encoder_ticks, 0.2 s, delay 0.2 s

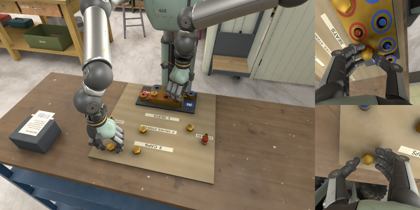R joints 96 1 -133 40 -63 39 25, 698 -127 36, -2 5 -100, -36 93 5, 38, tips 0 -28 145, 23 27 147, 0 27 146, -23 27 146. L joints 108 24 -113 124 -67 2 162, 417 78 77, 5 -3 -100, -90 44 -6, 23, tips 0 19 145, 23 -15 145, 0 -21 147, -23 -15 145. Torso joints 744. Base. Camera 1013 140 618, -68 -18 -71, -24 97 -2
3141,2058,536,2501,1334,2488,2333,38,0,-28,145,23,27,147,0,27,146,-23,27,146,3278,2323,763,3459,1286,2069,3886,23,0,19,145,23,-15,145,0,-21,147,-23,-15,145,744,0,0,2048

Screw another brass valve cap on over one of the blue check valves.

3139,2059,537,2502,1335,2485,2334,39,0,-28,145,23,27,146,0,28,146,-23,26,146,3278,2323,763,3460,1286,2069,3886,8,0,13,142,23,-14,145,0,-11,144,-23,-14,145,745,0,0,2048
